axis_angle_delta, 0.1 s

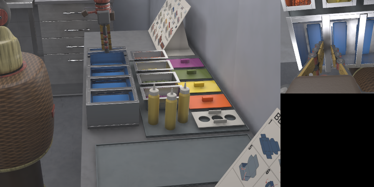R 407 361 143, 6 1 -100, 2 -100 -1, 19. Base. Camera 424 -1225 749, 8 88 -47, 100 -8 1

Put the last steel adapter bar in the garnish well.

position: 0.0 0.1 -0.3; rotation: -0.12 0.11 0.99 0.5; gripper: 1.1
base: 0.0 0.0 0.0
